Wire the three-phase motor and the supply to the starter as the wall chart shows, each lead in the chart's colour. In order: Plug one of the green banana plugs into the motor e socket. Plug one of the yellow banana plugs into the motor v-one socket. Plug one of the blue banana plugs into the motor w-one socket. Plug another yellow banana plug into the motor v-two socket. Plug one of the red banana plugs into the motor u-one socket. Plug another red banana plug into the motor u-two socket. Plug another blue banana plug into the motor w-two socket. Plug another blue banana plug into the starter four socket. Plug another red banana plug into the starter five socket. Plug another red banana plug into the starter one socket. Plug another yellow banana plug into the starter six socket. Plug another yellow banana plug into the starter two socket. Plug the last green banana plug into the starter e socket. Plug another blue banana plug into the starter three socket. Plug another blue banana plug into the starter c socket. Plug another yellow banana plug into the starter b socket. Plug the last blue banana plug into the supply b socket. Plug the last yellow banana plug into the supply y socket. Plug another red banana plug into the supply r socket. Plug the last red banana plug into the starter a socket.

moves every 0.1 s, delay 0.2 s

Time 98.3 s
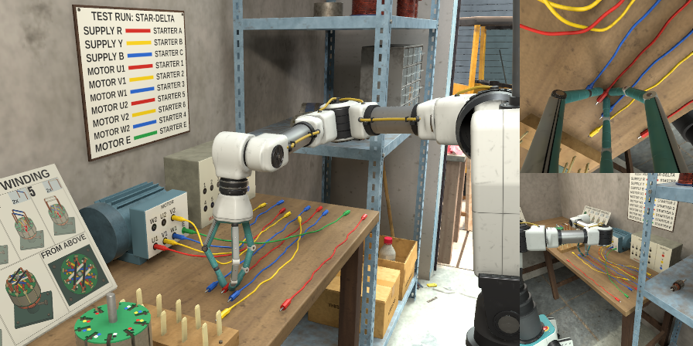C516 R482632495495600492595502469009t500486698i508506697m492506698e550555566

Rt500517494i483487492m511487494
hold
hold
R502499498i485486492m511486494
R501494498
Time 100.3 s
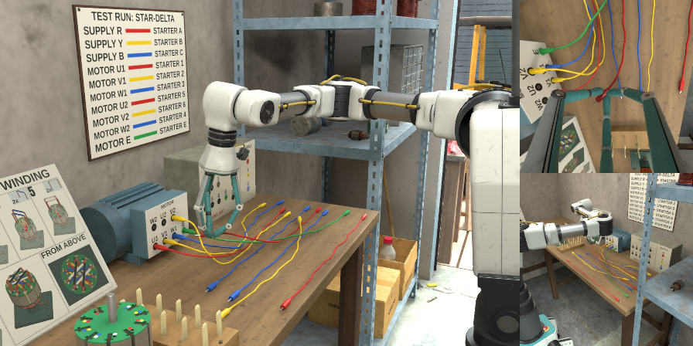C516 R471607508486599504535508407006t500486699i506504697m494504698e550542566

R480498518499533506500e498500498
R478500520498532506500
R476503521498530506500
R475506519498523504500
R476509517498515503500
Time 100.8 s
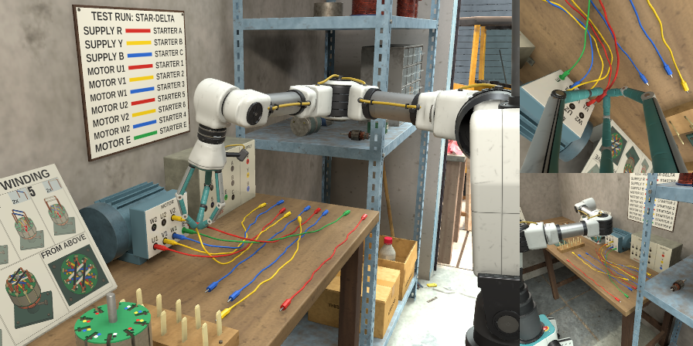C516 R462605517481598510485507401006t500486698i506504697m494504698e549542566

R478509513499508502500
R482509511
R488505506
R494502502
hold
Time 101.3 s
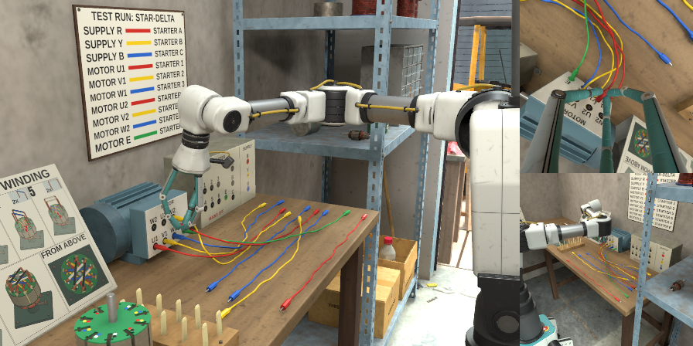C516 R452609524480597511467504406006t500486698i506504697m494504698e546545563

hold
hold
R498499502
R495499504
R494499505
R494498503
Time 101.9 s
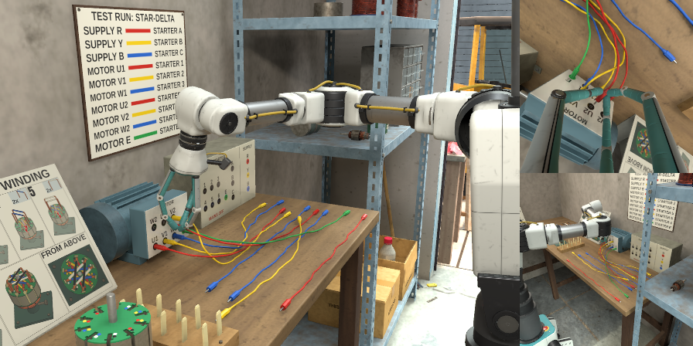C516 R451610525479597511467504406006t500486698i506504697m494504698e546545562

R495498502
R496497501
R496496501
R496495501
R495495502t501518493i493488495m501489497
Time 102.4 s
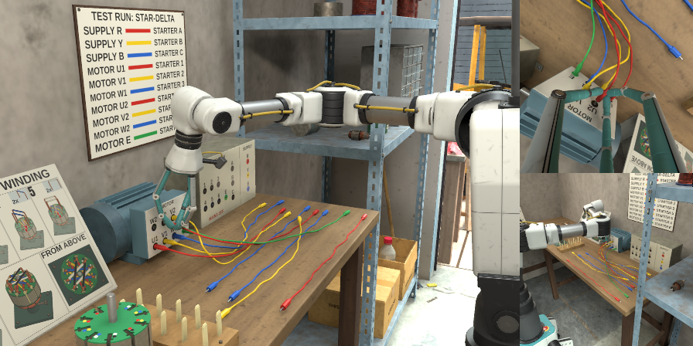C516 R448610526480597511467504406006t500486698i506504697m494504698e545545561

R495496502t501520492i490486494m503487496
Rt501521492i488484493m505486496
R497498500t501520492i487483492m506485495
Rt501518493
Rt501519493m504486496
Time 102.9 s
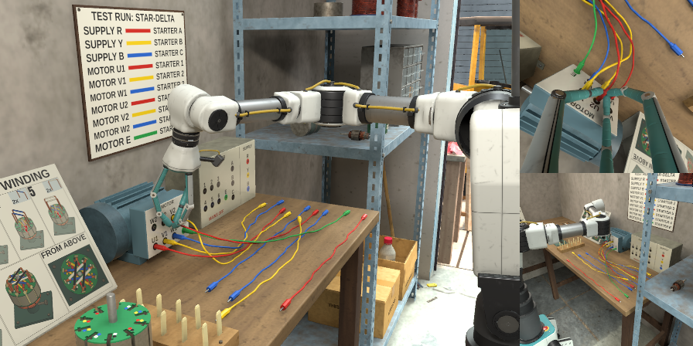C516 R447609527480597511467504406006t500486698i507504697m495504698e544545560

hold
hold
R500498500t501510496i494492496m502493498
R501498499500500501500t500499500i500500501m501500500
R502499499502500504500i501500500m499500500
R504500498503500507500t500499500i501501500m498501500
